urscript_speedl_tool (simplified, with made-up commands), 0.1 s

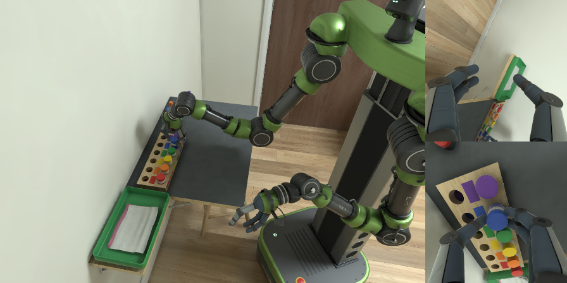R -174 975 1036, 0 100 0, 92 0 -39, 27, tips 0 -22 145, 12 21 146, -12 21 147. L 92 883 545, -67 71 -23, -67 -71 -23, 60, tips 0 39 145, 12 -38 146, -12 -38 147. Base. Camera 1045, 0 69 72, 100 0 0

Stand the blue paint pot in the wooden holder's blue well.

right: speedl(in_tool([-0.003, 0.001, 0.019, 0.00, 0.00, 0.00]), a=5)
right: rq_move(232)
right: set_thumb([0.000, 0.000, 0.000])
right: set_index([0.000, 0.000, 0.000])
right: set_middle([0.000, 0.000, 0.000])
left: speedl(in_tool([0.000, 0.000, 0.000, 0.00, 0.00, 0.00]), a=5)
left: rq_move(134)
left: set_thumb([0.000, 0.000, 0.000])
left: set_index([0.000, 0.000, 0.000])
left: set_middle([0.000, 0.000, 0.000])
set_base([0.000, 0.000, 0.00])
